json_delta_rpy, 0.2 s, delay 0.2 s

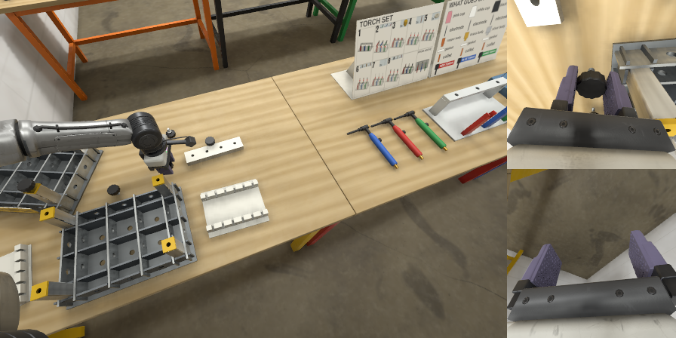R 480 -450 310, 0 0 -100, 0 -100 0, 94. L 448 427 96, 0 0 -100, -88 -47 0, 37. Base. Head 23 60. Camera 221 26 710, 46 19 -87, 39 -92 0

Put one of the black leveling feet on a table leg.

{"left": {"position": {"x": -16.5, "y": -8.2, "z": 32.2}, "rotation": {"roll": -0.1, "pitch": 0.3, "yaw": 3.6}, "grip": 0.01}}
